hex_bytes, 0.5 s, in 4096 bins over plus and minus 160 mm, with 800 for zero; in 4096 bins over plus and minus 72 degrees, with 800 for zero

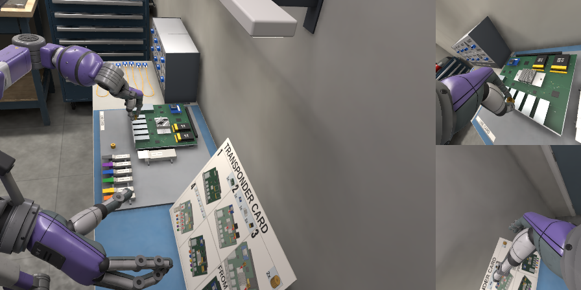R -60 401 309, 72 27 64, 57 30 -76, 96, tips 15 -12 123, 21 106 124, 4 106 125, -13 107 122. L -219 716 1046, 0 100 0, -37 0 -93, 2, tips 15 -35 124, 16 -59 125, 6 -44 65, -10 -41 57. Base. Camera 815, 7 61 79, 99 -11 0

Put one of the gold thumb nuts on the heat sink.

800800800800800800000800800800800800800800800800800800800C2663B88F803801835FFF8008008008008008008017F27E68007F37F4800800800
